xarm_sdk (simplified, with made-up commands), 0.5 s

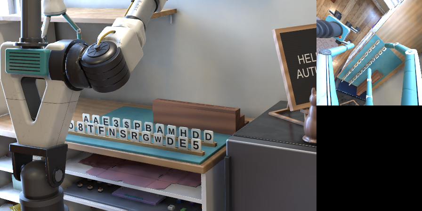R 358 179 317, 10 6 -99, 98 14 10, 111, tips 0 -61 200, 54 31 200, -54 31 200. Base. Camera -1032 -937 615, 85 46 -27, 46 -89 -5
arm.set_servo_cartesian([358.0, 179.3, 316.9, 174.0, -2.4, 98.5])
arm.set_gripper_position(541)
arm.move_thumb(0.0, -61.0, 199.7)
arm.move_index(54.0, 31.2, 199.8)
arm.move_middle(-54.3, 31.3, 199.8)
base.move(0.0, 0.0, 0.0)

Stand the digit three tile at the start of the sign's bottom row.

arm.set_servo_cartesian([420.1, 140.6, 288.9, 180.8, -12.2, 27.5])
arm.set_gripper_position(338)
arm.move_thumb(0.0, -38.0, 199.8)
arm.move_index(34.7, 20.1, 199.8)
arm.move_middle(-34.9, 20.1, 199.8)
base.move(0.0, 0.2, 0.0)
